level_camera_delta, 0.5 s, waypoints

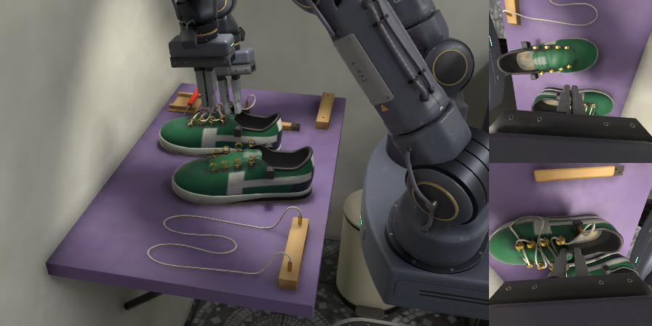R -27 544 1073, 12 96 -24, 96 -17 -22, 13. L -68 471 963, 9 99 -6, -97 10 22, 2. Base. Camera 645, 0 54 84, 100 0 0

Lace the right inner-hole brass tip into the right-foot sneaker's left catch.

R500504500501500499501 L492444478492501511498 B501499500
